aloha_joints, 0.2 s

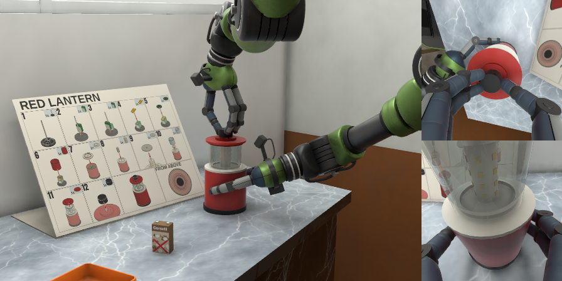R joints 7 -1 60 90 -57 -12, 568 -144 717, 90 19 -38, 21 -98 -1, 88, tips 0 -52 145, 12 53 147, -12 53 147. L joints -38 36 57 -19 -70 -140, 579 -142 850, -19 1 -98, 98 0 -19, 21, tips 0 20 144, 12 -18 146, -12 -18 146. Torso joints 647. Base. Camera -336 787 1095, 70 -68 -21, -69 -72 0
[-0.659, 0.624, 0.989, -0.329, -1.216, -2.435, 0.17, 0.000, 0.020, 0.144, 0.012, -0.018, 0.146, -0.012, -0.018, 0.146, 0.118, -0.025, 1.051, 1.563, -0.993, -0.202, 0.70, 0.000, -0.052, 0.145, 0.012, 0.053, 0.147, -0.012, 0.053, 0.147, 0.647, 0.000, 0.000, 0.000]

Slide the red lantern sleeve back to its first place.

[-0.639, 0.594, 1.038, -0.095, -1.114, -2.950, 0.05, 0.000, 0.000, 0.136, 0.012, -0.001, 0.139, -0.012, -0.003, 0.141, 0.118, -0.022, 1.044, 1.566, -0.994, -0.203, 0.58, 0.000, -0.019, 0.142, 0.012, 0.024, 0.145, -0.012, 0.026, 0.145, 0.647, 0.000, 0.000, 0.000]
